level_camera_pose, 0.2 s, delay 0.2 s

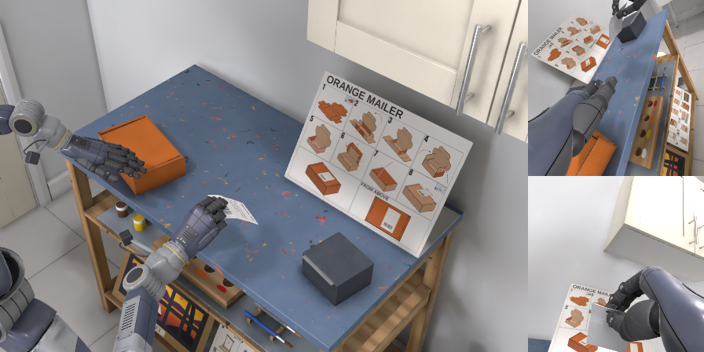R -102 1084 1079, 50 31 81, 44 -90 7, 0, tips 15 43 123, 23 53 125, 6 55 124, -10 43 56, -22 41 51. L -389 1156 1230, 17 98 -1, -98 17 5, 30, tips 56 -104 74, 27 -143 97, 4 -154 102, -18 -145 97, -40 -123 85. Base. Camera 2039, 0 68 74, 100 0 0
R475771520550531581544410507000t500500500i500500500m500500500r500500500l500500500 L403789557517598499402517505030t500500500i500500500m500500500r500500500l500500500 B500500500

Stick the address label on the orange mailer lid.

R475771519t501507498i499496498m500497499r500499500 L403789557517599500402517505030i500499499 B495535504
